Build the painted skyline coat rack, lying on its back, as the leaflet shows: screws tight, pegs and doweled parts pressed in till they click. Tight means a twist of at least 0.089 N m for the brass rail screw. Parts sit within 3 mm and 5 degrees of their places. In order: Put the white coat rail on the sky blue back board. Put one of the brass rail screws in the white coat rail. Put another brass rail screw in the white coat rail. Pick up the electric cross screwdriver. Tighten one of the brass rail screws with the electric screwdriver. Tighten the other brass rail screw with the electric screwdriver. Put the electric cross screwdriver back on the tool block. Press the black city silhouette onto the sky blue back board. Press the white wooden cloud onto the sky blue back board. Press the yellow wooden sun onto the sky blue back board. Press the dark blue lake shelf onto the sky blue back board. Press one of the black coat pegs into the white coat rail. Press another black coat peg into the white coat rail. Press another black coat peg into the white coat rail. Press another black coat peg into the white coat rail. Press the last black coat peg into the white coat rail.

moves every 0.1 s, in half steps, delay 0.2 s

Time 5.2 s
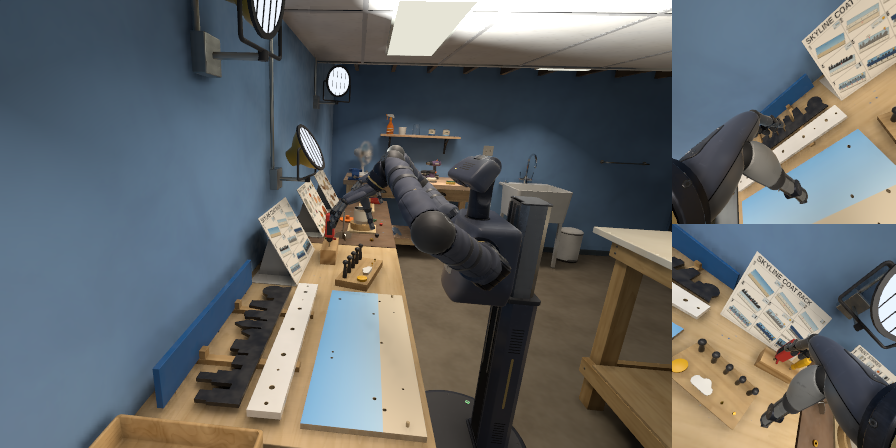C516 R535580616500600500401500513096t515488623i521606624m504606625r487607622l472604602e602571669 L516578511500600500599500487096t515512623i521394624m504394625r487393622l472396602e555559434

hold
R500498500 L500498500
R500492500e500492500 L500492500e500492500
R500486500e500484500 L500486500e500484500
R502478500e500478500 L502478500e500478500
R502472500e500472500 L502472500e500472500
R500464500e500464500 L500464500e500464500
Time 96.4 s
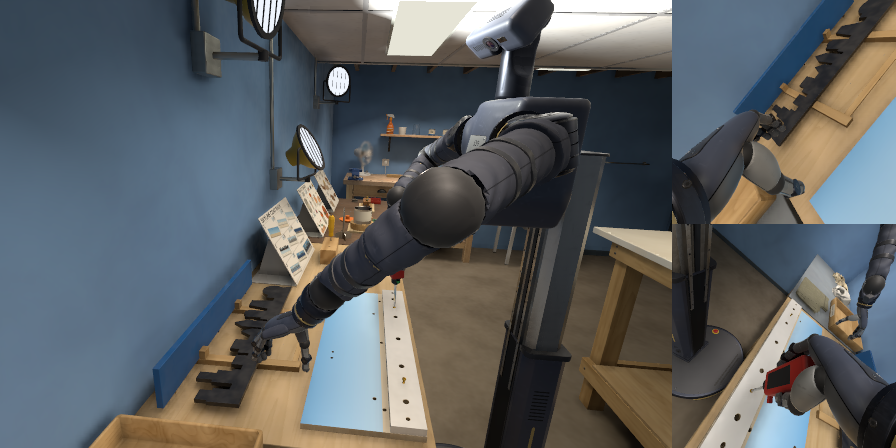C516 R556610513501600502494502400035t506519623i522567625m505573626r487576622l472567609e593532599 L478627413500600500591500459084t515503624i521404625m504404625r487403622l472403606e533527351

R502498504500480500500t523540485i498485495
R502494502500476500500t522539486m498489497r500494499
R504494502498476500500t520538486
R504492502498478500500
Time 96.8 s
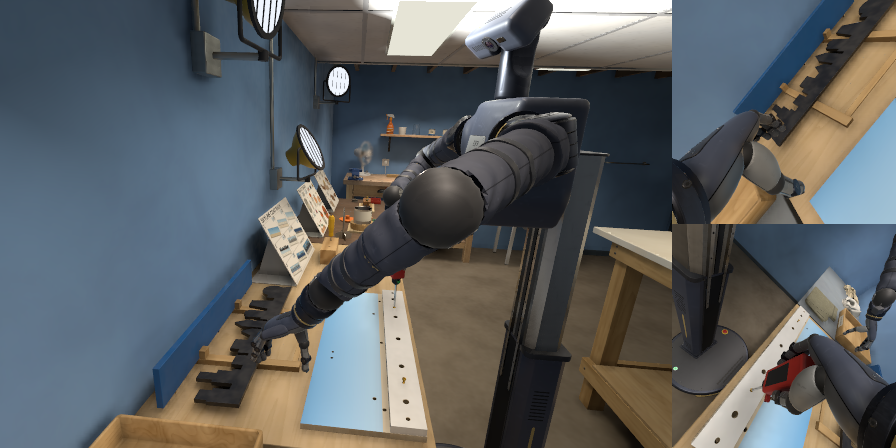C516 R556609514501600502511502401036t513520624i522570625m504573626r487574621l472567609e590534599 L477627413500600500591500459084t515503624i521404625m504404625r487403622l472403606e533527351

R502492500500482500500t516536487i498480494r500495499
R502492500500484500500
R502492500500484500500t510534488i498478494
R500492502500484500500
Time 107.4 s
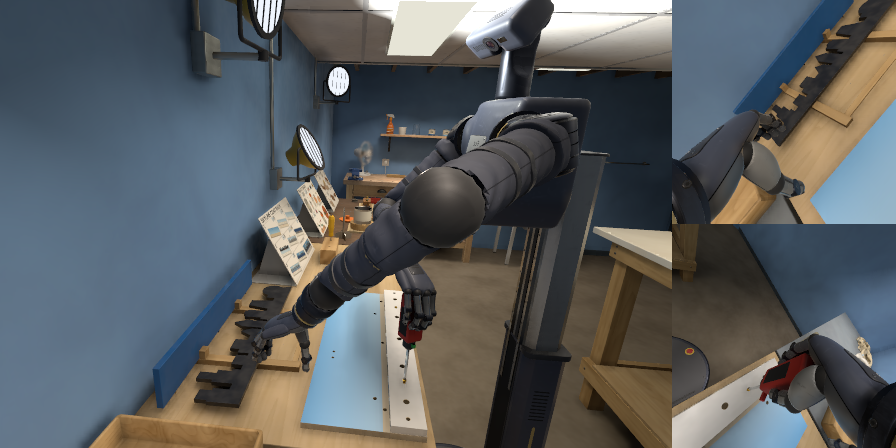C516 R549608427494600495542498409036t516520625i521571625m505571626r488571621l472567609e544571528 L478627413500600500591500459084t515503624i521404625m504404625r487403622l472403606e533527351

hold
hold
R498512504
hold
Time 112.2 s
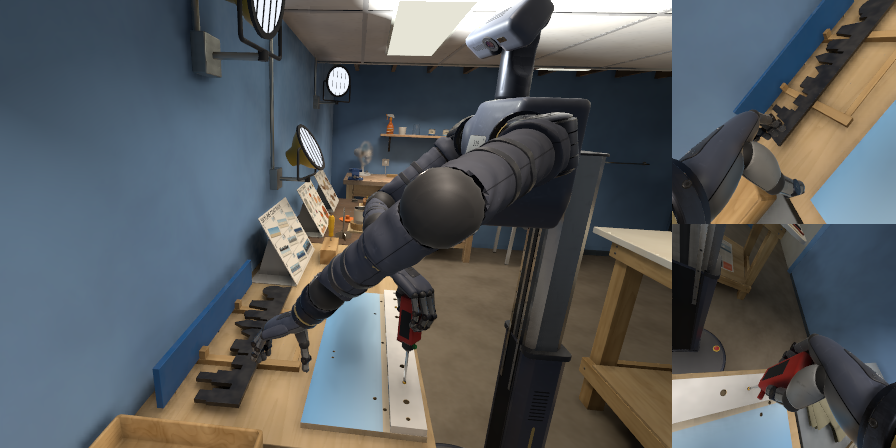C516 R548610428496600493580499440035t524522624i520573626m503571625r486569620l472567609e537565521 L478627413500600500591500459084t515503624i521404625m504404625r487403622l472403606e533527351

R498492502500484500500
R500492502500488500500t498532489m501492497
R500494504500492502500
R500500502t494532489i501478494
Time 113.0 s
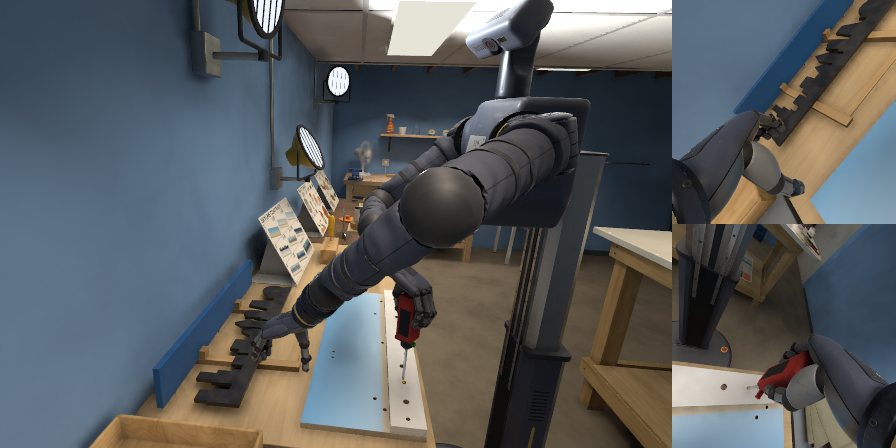C516 R547609428497600493587499451034t524522624i520573626m503570625r487567620l472567609e536563518 L478627413500600500591500459084t515503624i521404625m504404625r487403622l472403606e533527351

hold
R500490506500502500500t493532489
R495476512500504500500
R488468535500512500500
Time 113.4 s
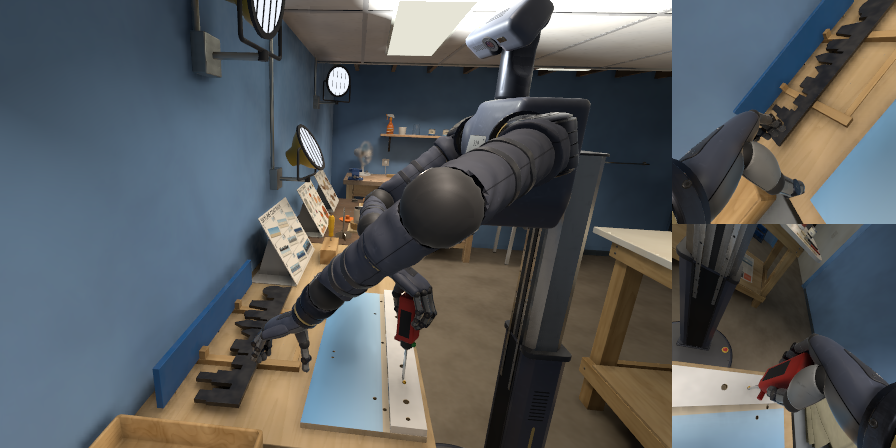C516 R547608428497600493587499451035t519521625i520572626m503571625r487570620l472567609e536563518 L478627413500600500591500459084t515503624i521404625m504404625r487403622l472403606e533527351

R477472569500522500500
R465478598500532500500i500480495m501490497r501495499
R460482616500536500500
R461484624500538500500
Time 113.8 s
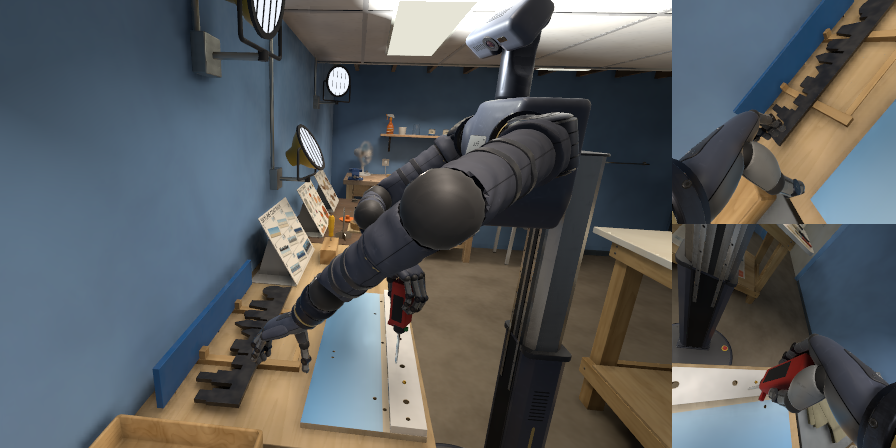C516 R542603442496600494578499438036t516521625i520572626m503571625r487571621l472567609e536562534 L478627413500600500591500459084t515503624i521404625m504404625r487403622l472403606e533527351

R461486624500540500500
R462488620500542500500e556470622
R462488620502542498500t497533489e562464613
R462490622502540498500e569460603
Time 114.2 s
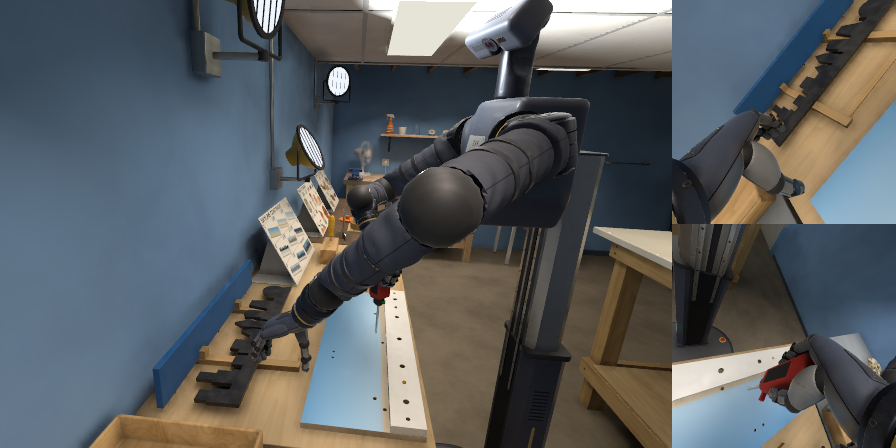C516 R534600465494600494559499419036t516521625i520572626m504572626r487571621l472567609e543559556 L478627413500600500591500459084t515503624i521404625m504404625r487403622l472403606e533527351

R461492624500540500500e576456593
R461492624500542500500e578454584
R462490622500542500500e575450571
R462490622500542500500
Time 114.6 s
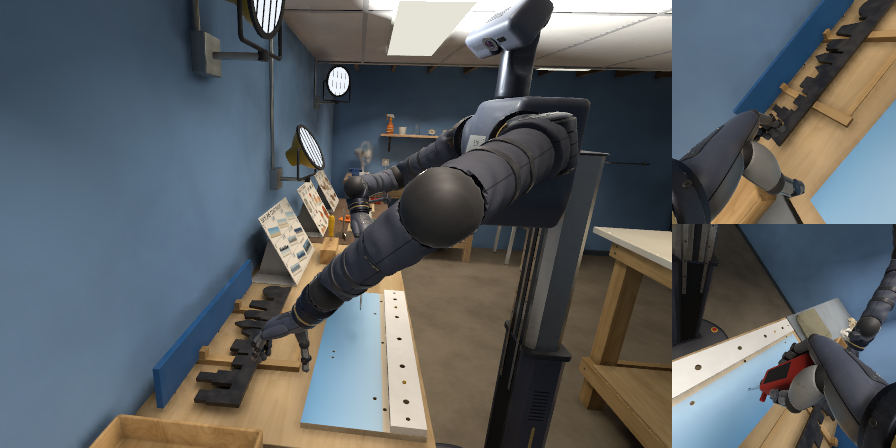C516 R524598496494600497527498404036t514520625i520571626m504572626r487572621l472567609e563548584 L478627413500600500591500459084t515503624i521404625m504404625r487403622l472403606e533527351

R464492622500544500500
R463494624500544500500
R463492624502544498500
R463492624502544498500
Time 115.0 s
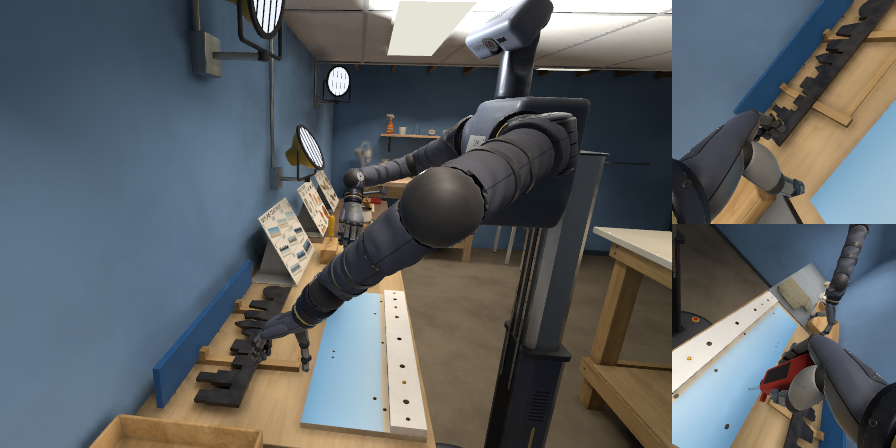C516 R516597522493600498494498400036t514520625i520571626m504572626r487572621l472567609e579537595 L478627413500600500591500459084t515503624i521404625m504404625r487403622l472403606e533527351

R465492624500544500500
R465492624500546500500
R467492624502548500500t501534489i500482495
R469492624502548500500
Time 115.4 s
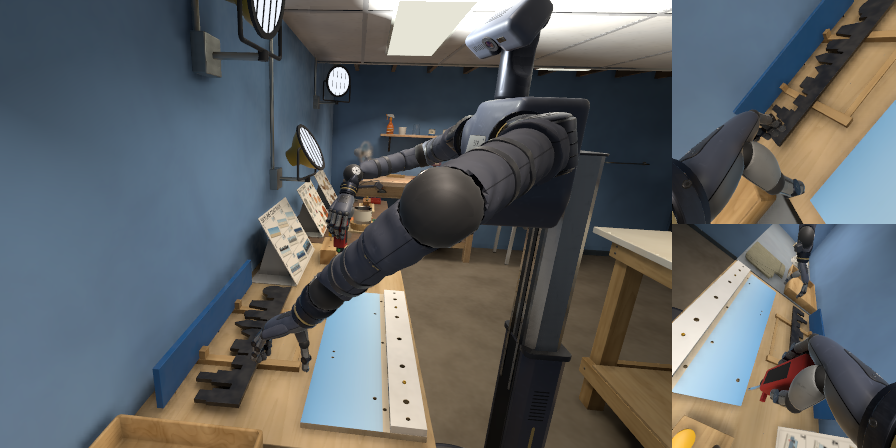C516 R508595550494600500461498408036t514520625i520571626m504572626r487572621l472567609e589528600 L478627413500600500591500459084t515503624i521404625m504404625r487403622l472403606e533527351

R469492624500548500500
R473492624500550500500
R475490625502550500500
R477490627502552500500
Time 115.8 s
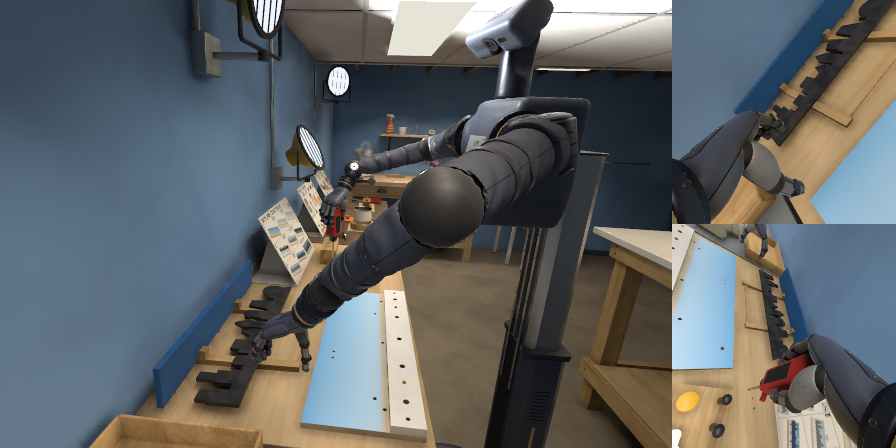C516 R501594577495600502430498428036t514520625i520571626m504572626r487572621l472567609e593523601 L478627413500600500591500459084t515503624i521404625m504404625r487403622l472403606e533527351

R481490625502554500500
R487490627502556500500
R491490628502558500500e494490502
R496492620502556500500e488496501
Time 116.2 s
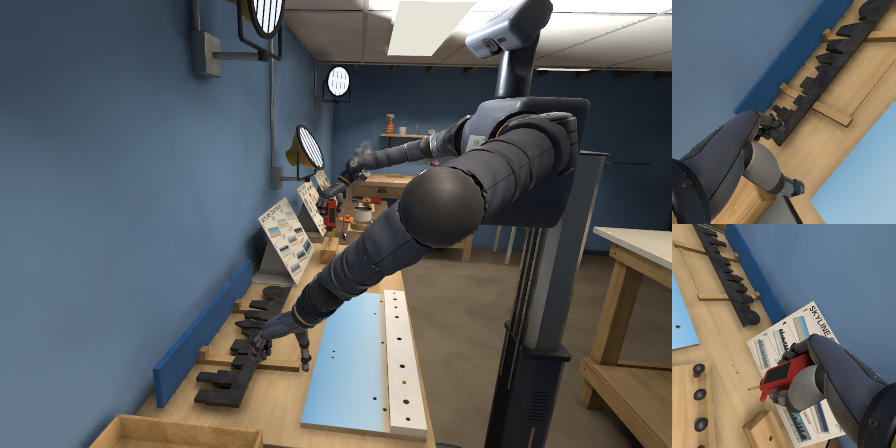C516 R497593606497600504407499462036t514520625i520571626m504572626r487572621l472567609e594522601 L478627413500600500591500459084t515503624i521404625m504404625r487403622l472403606e533527351

R498492610502552500500
R500496586500542500500
R498496556500528500500
R498498530502516500500
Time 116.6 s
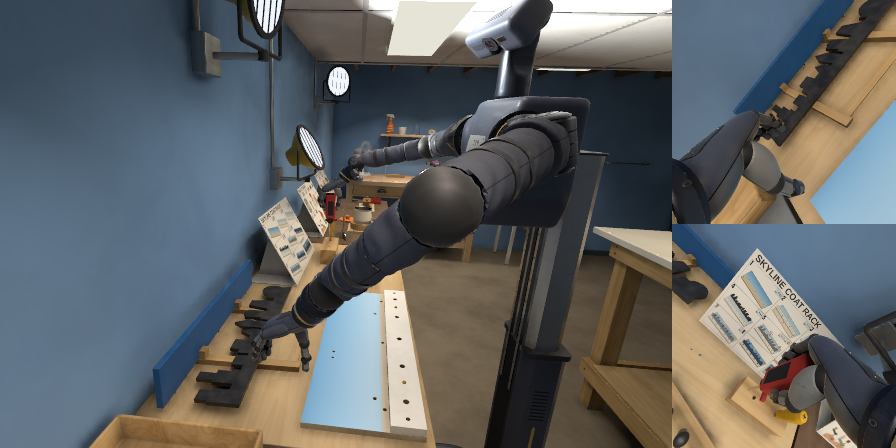C516 R497592628499600504400499496036t514520625i520571626m504572626r487572621l472567609e592522601 L478627413500600500591500459084t515503624i521404625m504404625r487403622l472403606e533527351

R499498512
R500496502502502500500
hold
hold
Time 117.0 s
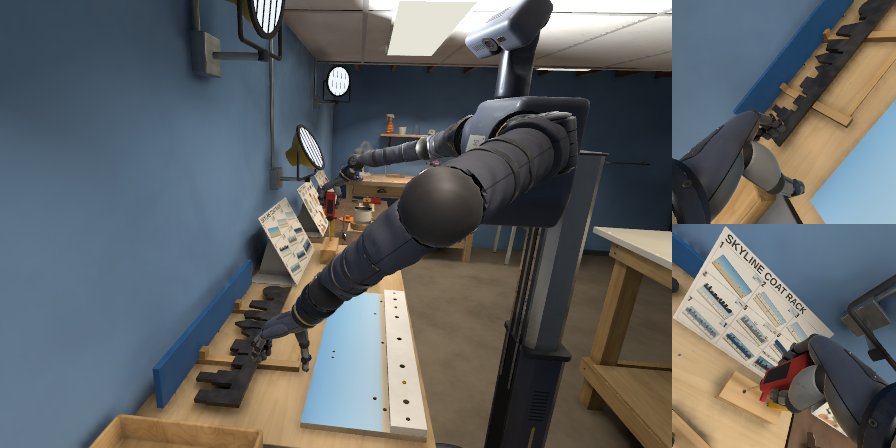C516 R496592634499600504400499507036t514520625i520571626m504572626r487572621l472567609e591523601 L478627413500600500591500459084t515503624i521404625m504404625r487403622l472403606e533527351

R502498500
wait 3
Rt502534489
hold
R502496498
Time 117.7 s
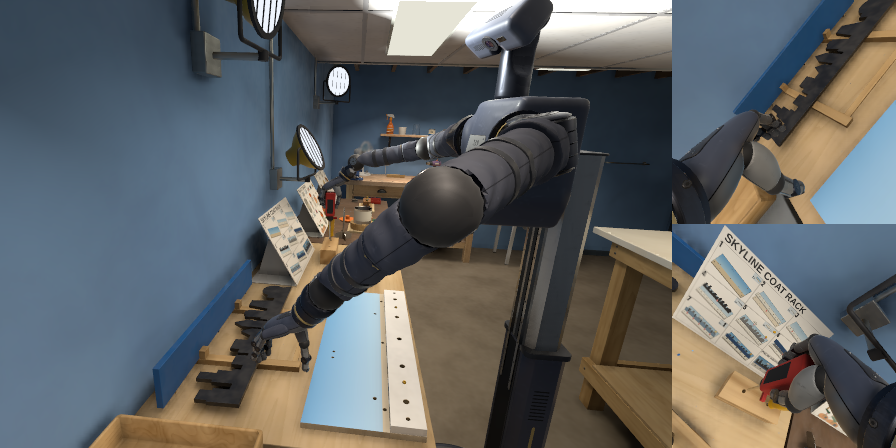C516 R496592634500600505400499507036t514520625i520571626m504572626r487572621l472567609e591523601 L478627413500600500591500459084t515503624i521404625m504404625r487403622l472403606e533527351

hold
R502496498
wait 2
R500516498502500500500
R500534498
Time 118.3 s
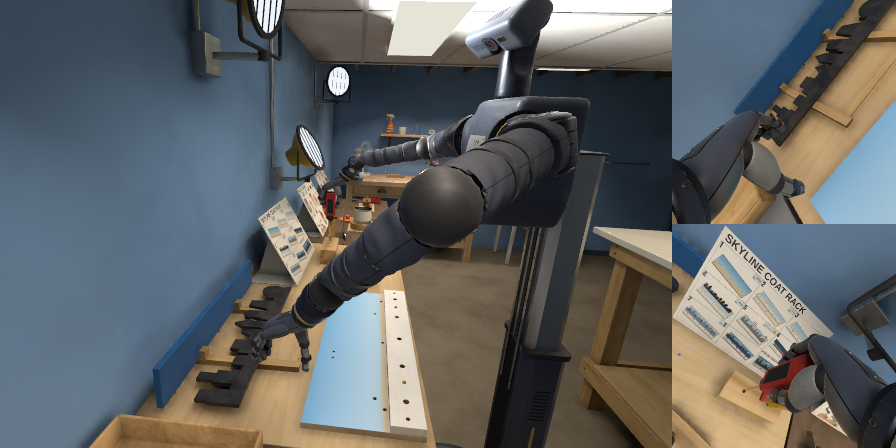C516 R496592634500600505400499507036t515520625i520571626m504572626r487572621l472567609e591523601 L478627413500600500591500459084t515503624i521404625m504404625r487403622l472403606e533527351

R500540498502500498500
R500532500
R500524498502500500500
R502514500
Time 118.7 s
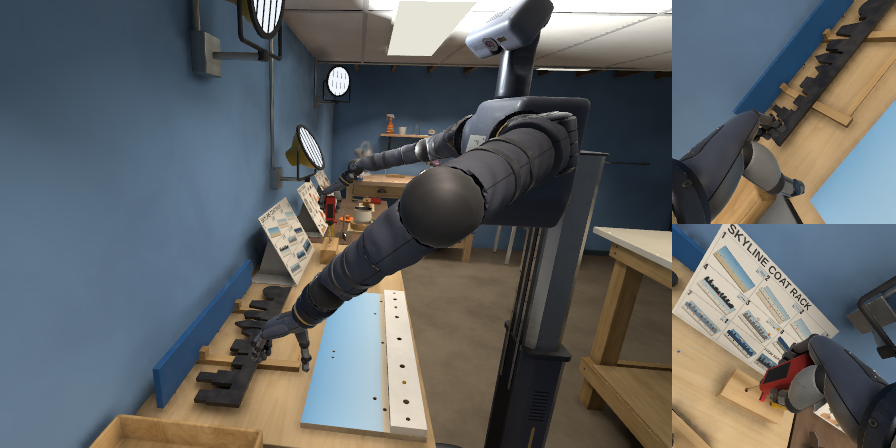C516 R496599634500600506400500507036t515520625i520571626m504572626r487572621l472567609e589526600 L478627413500600500591500459084t515503624i521404625m504404625r487403622l472403606e533527351

R502506498
R500500498
hold
hold
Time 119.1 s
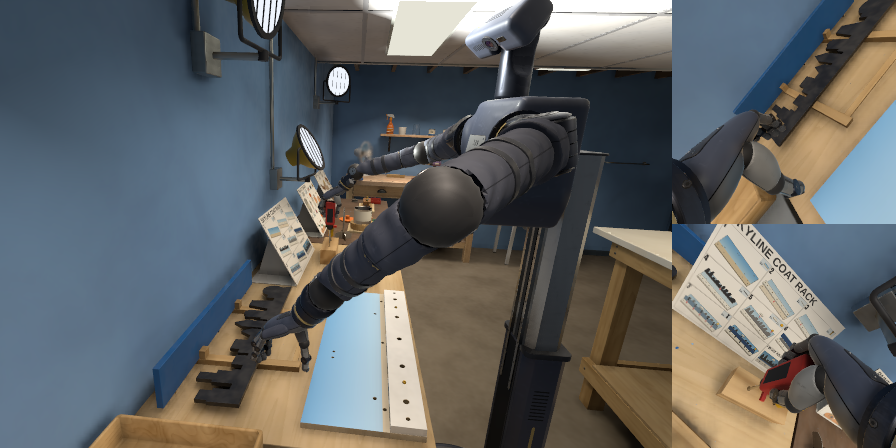C516 R496602634500600507400499507036t515520625i520571626m504572626r487572621l472567609e589528600 L478627413500600500591500459084t515503624i521404625m504404625r487403622l472403606e533527351

R500516500
R502534498
R502546498
R502546500
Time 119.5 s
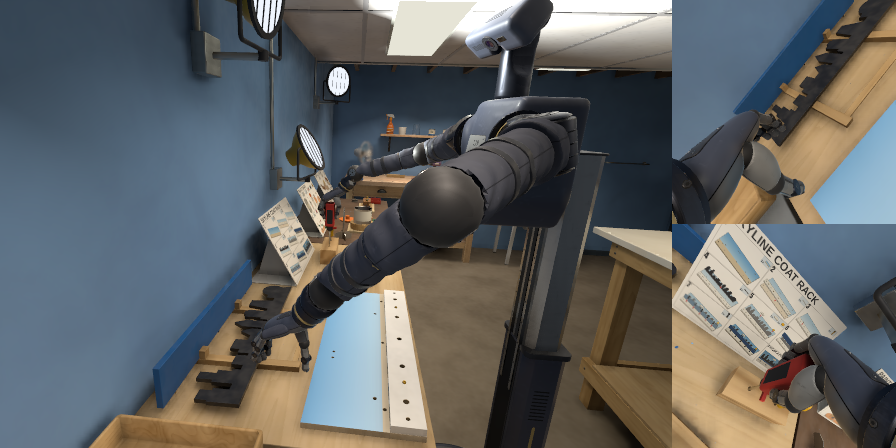C516 R496606634500600507400499507036t515520625i520571626m504572626r487572621l472567609e587530599 L478627413500600500591500459084t515503624i521404625m504404625r487403622l472403606e533527351

R500542500
R500532500
R502516498
R502504498
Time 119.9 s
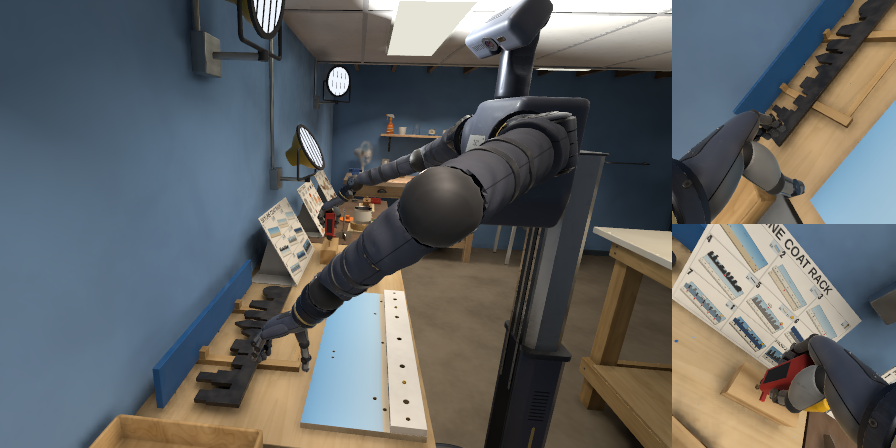C516 R496616634500600506400499507036t515520625i520571626m504572626r487572621l472567609e584536597 L478627413500600500591500459084t515503624i521404625m504404625r487403622l472403606e533527351

hold
hold
Rt500526493i500486497m501492498r500496499
R500500500t500509498i500495499m500497499r500499500
Rt500499500i500501500m500501500r500501500l500501500
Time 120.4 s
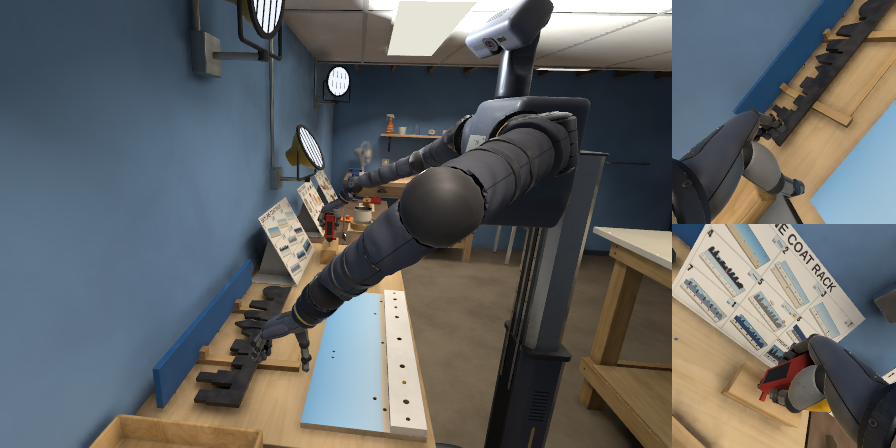C516 R496617634500600507400499507036t515520625i521571626m504572626r487572621l472567609e584536597 L478627413500600500591500459084t515503624i521404625m504404625r487403622l472403606e533527351

Rt500498500i500502500m500502500r500502500l500503500
R502500498t500497500i500503500m500504500r500503500l500504500
Rt500497500i500504500m500504500r500504500l500505500
Rt500490499i500510499m500511499r500512500l500515500
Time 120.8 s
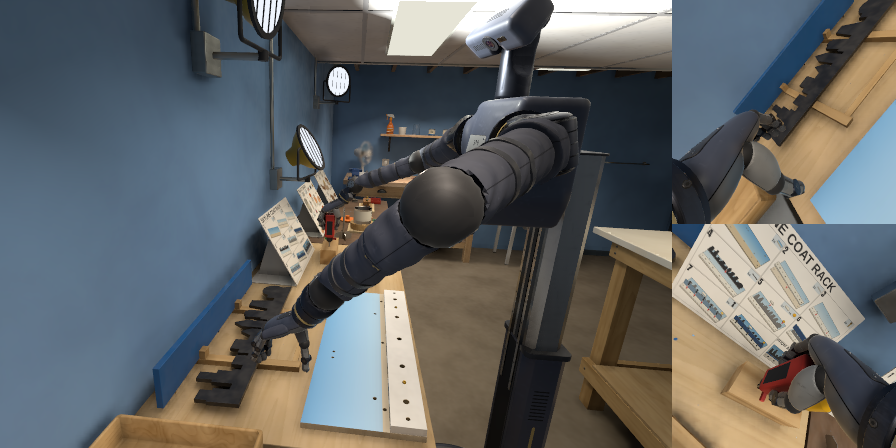C516 R496617634500600507400499507042t515517625i521574626m504574626r487574621l472569609e584536597 L478627413500600500591500459084t515503624i521404625m504404625r487403622l472403606e533527351

Rt500489499i500512499m500512499r500514500l501516501
Rt500492500m500508500r500509500
Rt500497500m500503500
Rl500502499
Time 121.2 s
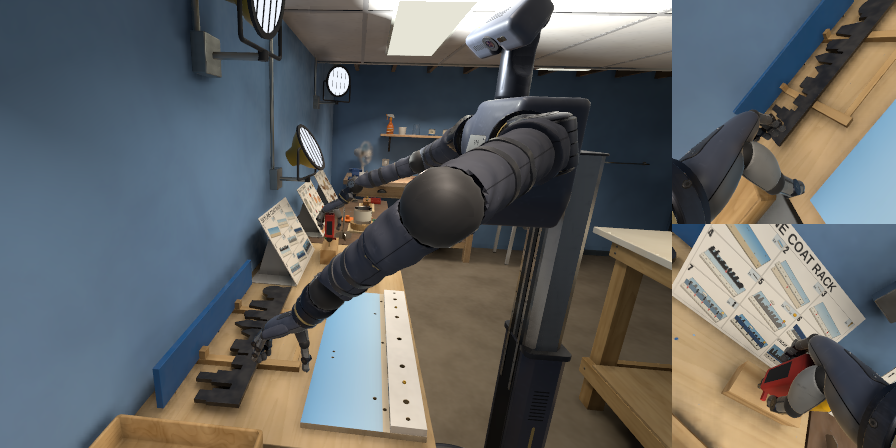C516 R496617634500600507400499507064t515507624i521585625m504586625r487587621l473587610e584536597 L478627413500600500591500459084t515503624i521404625m504404625r487403622l472403606e533527351

Rt500501500
hold
hold
hold
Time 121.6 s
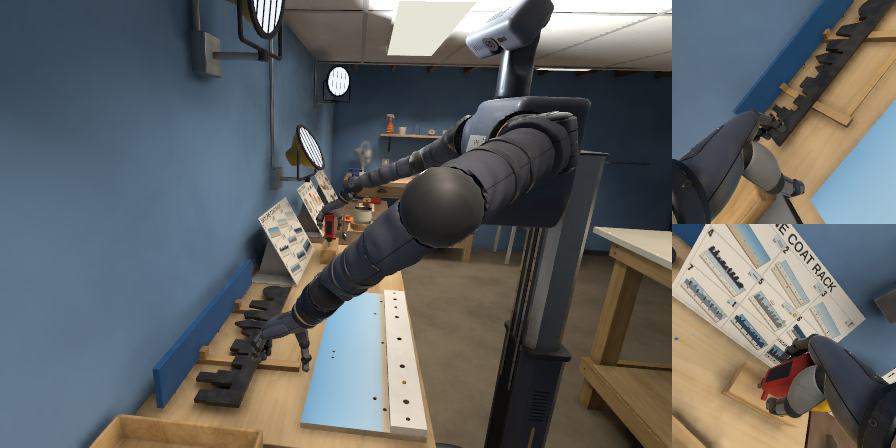C516 R496617634500600507400499507064t515507624i521587625m504586625r487587621l472589609e584536597 L478627413500600500591500459084t515503624i521404625m504404625r487403622l472403606e533527351

hold
R500496500
R500484500
R500468500
R500450500
R500440498
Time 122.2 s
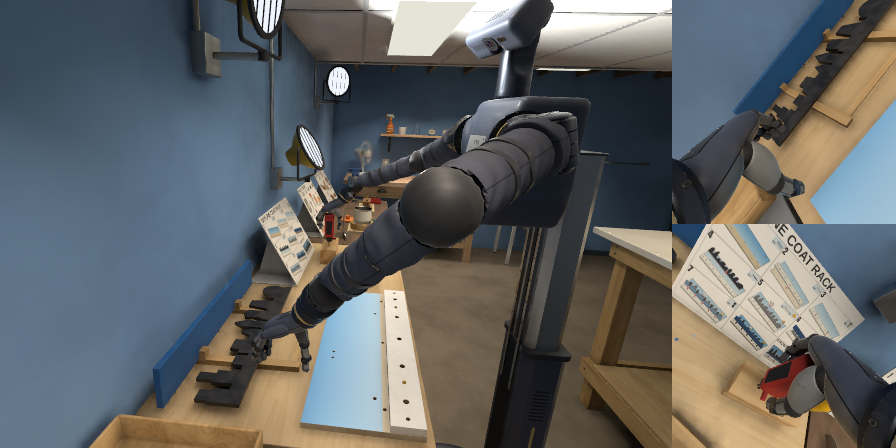C516 R496614634500600507400499507064t515507624i521587625m504586625r487587621l472589609e585534598 L478627413500600500591500459084t515503624i521404625m504404625r487403622l472403606e533527351

R500436500
R502442500
R500454500
R500468500
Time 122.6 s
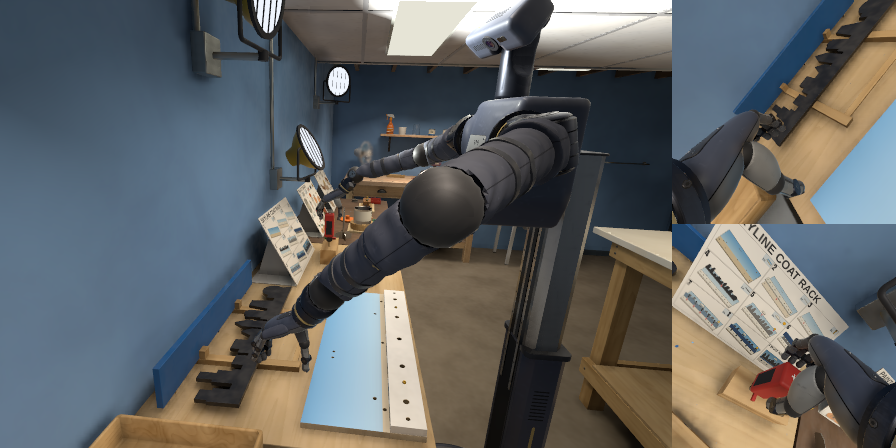C516 R496603634500600507400499507064t515507624i521587625m504586625r487587621l472589609e588529599 L478627413500600500591500459084t515503624i521404625m504404625r487403622l472403606e533527351

R500484500
hold
hold
hold
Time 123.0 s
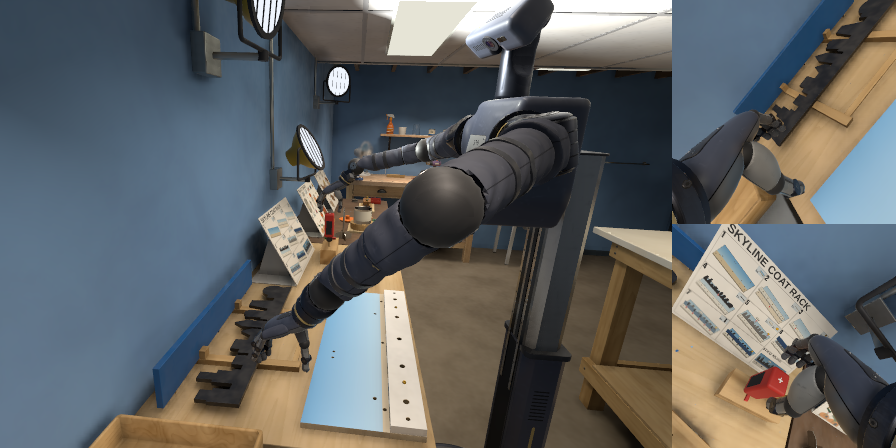C516 R496596634500600507400499507064t515507624i521587625m504586625r487587621l472589609e590525600 L478627413500600500591500459084t515503624i521404625m504404625r487403622l472403606e533527351

hold
R500500500
hold
R498500502
hold
R500500500
hold
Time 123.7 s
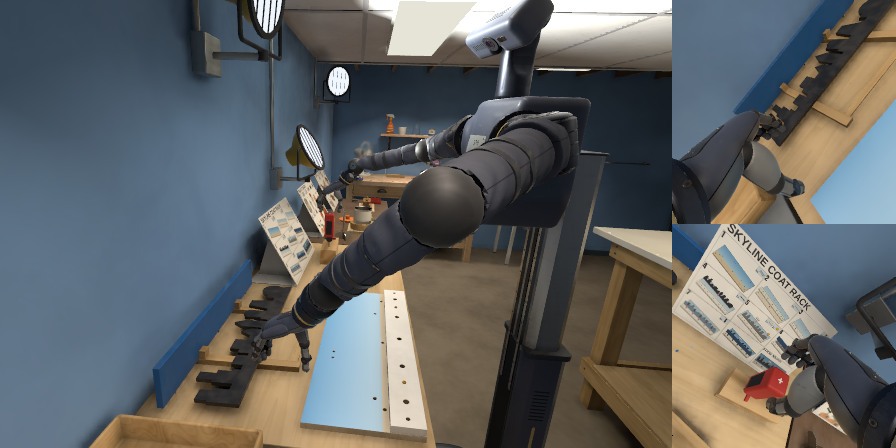C516 R496596634500600507400499507064t515507624i521587625m504586625r487587621l472589609e590526600 L478627413500600500591500459084t515503624i521404625m504404625r487403622l472403606e533527351

hold
Lt500501500i499499500m500506499r500502500
Lt500504500i497496500m500527492r500518498l501508503
Lt500507500i495493499m501546471r501546481l504534502
Lt500508499i495492498m502543455r503552456l507556481
Lr502535450l506548457
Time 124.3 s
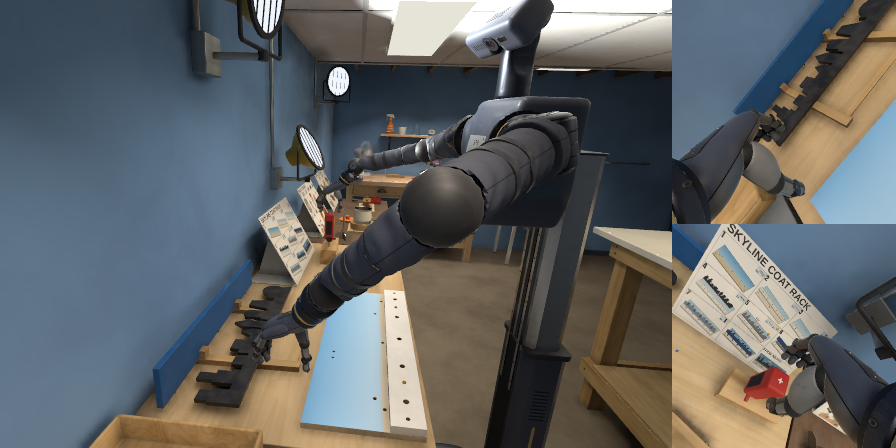C516 R496596634500600507400499507064t515507624i521587625m504586625r487587621l472589609e590526600 L478627413500600500591500459076t515507624i518399625m504432616r487425618l473415610e533527351

Lr502512468l502523457
Lm501502493l500502474
Lm500500495r501500498l500497491
Lr500499496l501499494
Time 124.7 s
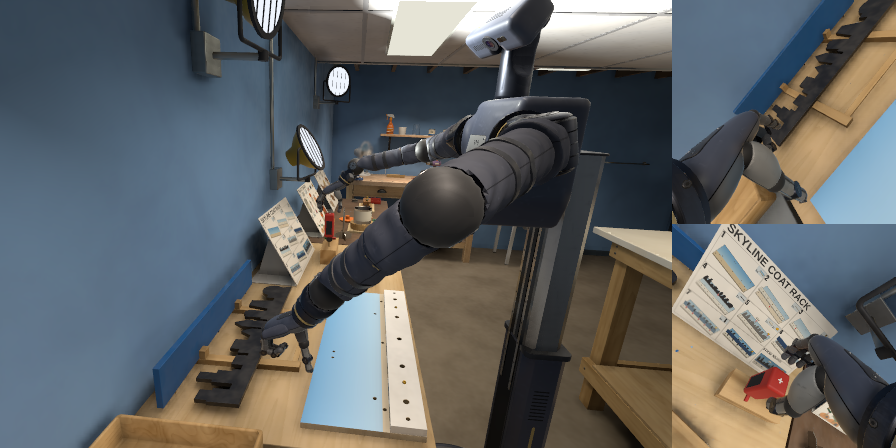C516 R496596634500600507400499507064t515507624i521587625m504586625r487587621l472589609e590526600 L478627413500600500591500459071t515512623i515394623m506457578r490460570l478462565e533527351

hold
hold
Lr500500499
Rt500496501i499505501m500488496r501494500l500499500
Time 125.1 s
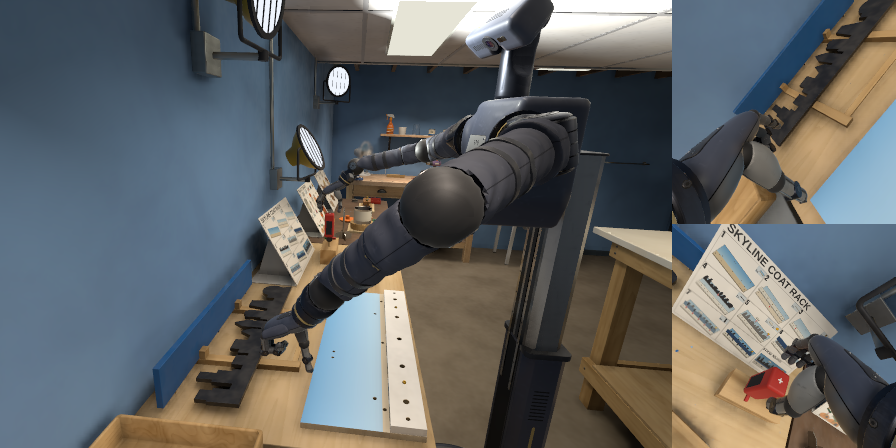C516 R496596634500600507400499507064t515507624i521587625m504586625r487587621l472589609e590526600 L478627413500600500591500459072t515512623i515394623m506456575r490460567l479461560e533527351

Rt500489501i497512501m501470483r501474492l502485501
Rt500484499i495516499m502462465r502456469l506460490
Rt500485498i495513498m502471455r502461452l507451465
Ri497507498r501480459l504468453
Rl500491464
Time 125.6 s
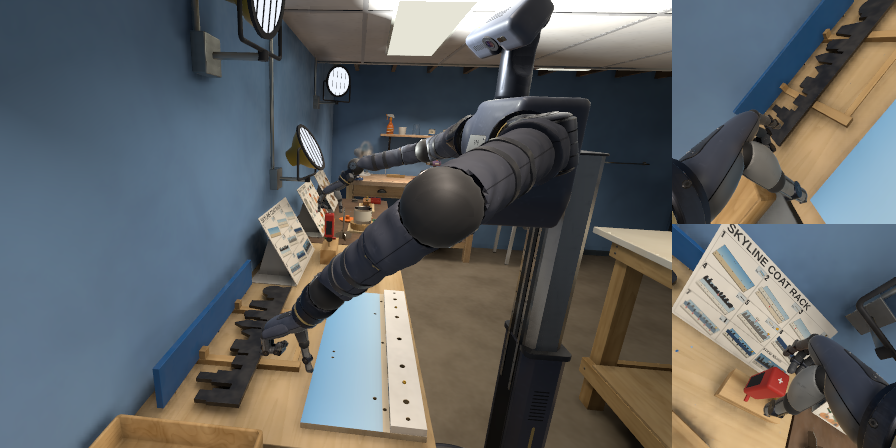C516 R496596634500600507400499507067t515494625i517601625m505551599r489550602l477559606e590526600 L478627413500600500591500459072t515512623i515394623m506456575r490460566l479461559e533527351

Rm500499496r501500494l500503485
Rr501500498l501500496
Rm500500499r501500498l501500498
Rr500500498
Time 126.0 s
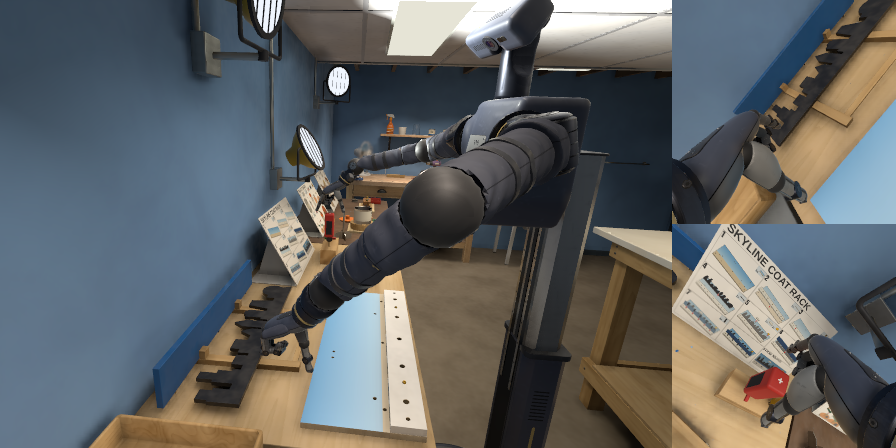C516 R496596634500600507400499507072t515488623i515606624m506543575r490540570l479539562e590526600 L478627413500600500591500459072t515512623i515394623m506456575r490460566l479461559e533527351

Rr500500498l500500498
Rr500500498
Rr500500498l500500499
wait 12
R500500478t500507502i500493502 L487506513500496500500t500490501i500511502
R497504456t500504501i500496501 L470514530500490500500
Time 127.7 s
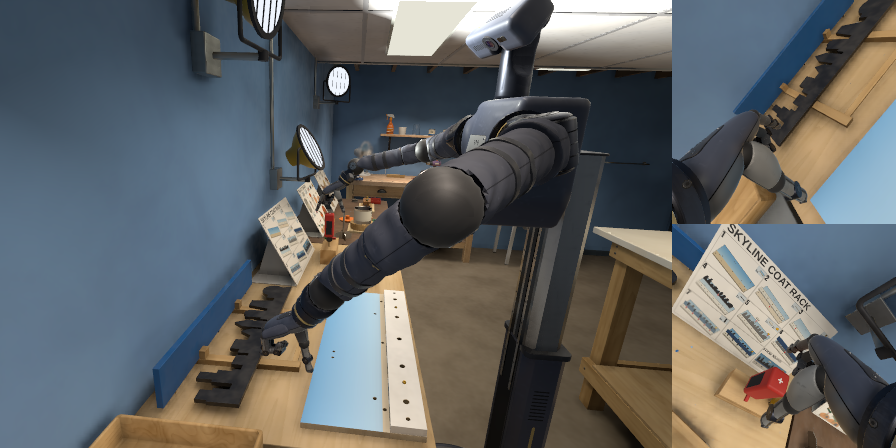C516 R496596634500600507400499507072t515488623i515606624m506544574r490540566l479539560e590526600 L478627413500600500591500459072t515512623i515394623m506456575r490460566l479461559e533527351

R489514433t500516504i500484504m500500498r500501498l500500498e504488502 L450522551500484500500i500510501e458524557
R476526416498500500500t500505500i500494500m501500500r500500499l501500500 L435530564500478500500i500502500e448534583
R465536403m500500501l500500501 L425534575500474500500t500491501i500509501m500500499r500500499l500500499e449540599
R459544397496500500500m500500501r500500501l500500501 L420534581500472500500t500497500i500501500m501500500l500500501e456544609
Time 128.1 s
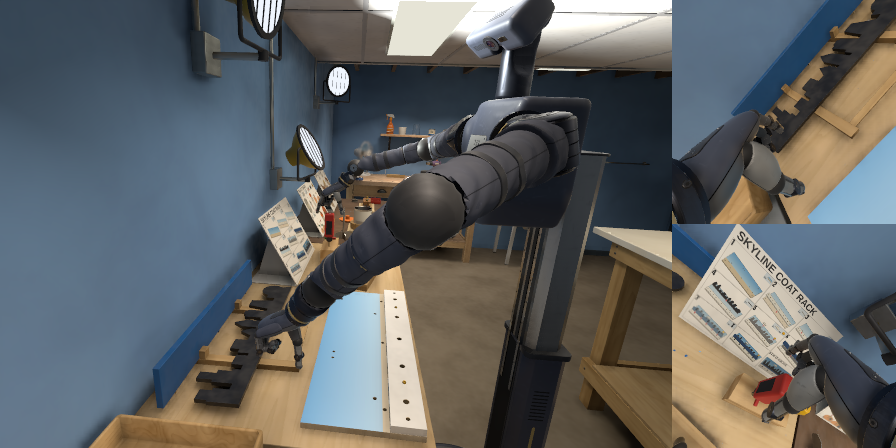C516 R495598623500600507400499507057t515497626i515595627m506544573r490540565l479539559e591524601 L470631421500600500594500467056t515502624i515406625m506456575r490460566l479461559e524532363

R459544395 L427532575498474500500l500500501e466542610
R461542393t500500499i500501500 L437528564498478502500l500500501e479538603
R463540391498500500500 L457520545500484502500e489528579
R465540391 L472512528500488502500m499500500
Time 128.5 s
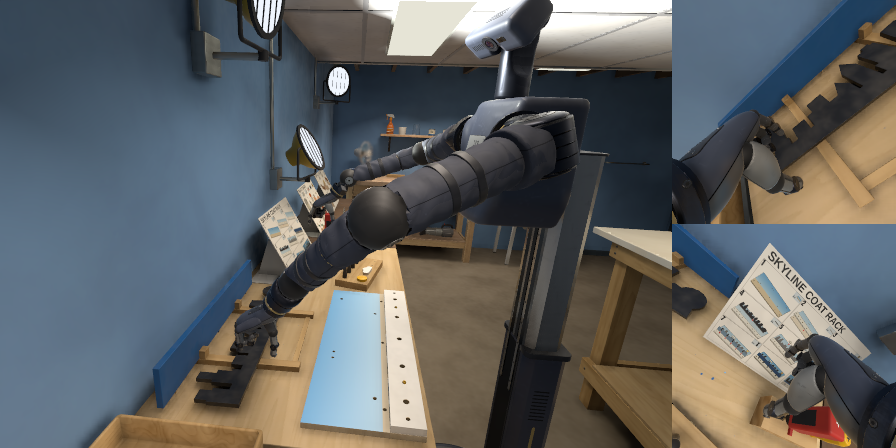C516 R486608600500600505400500507057t515497625i515595625m506544574r490540566l479539560e584531598 L453638437501600500599499486051t515498624i515408625m507456574r490460566l479461560e517541386

R467542390498500500500 L485506511
R465542391
R463544391498500500500
R461544395 L500500500
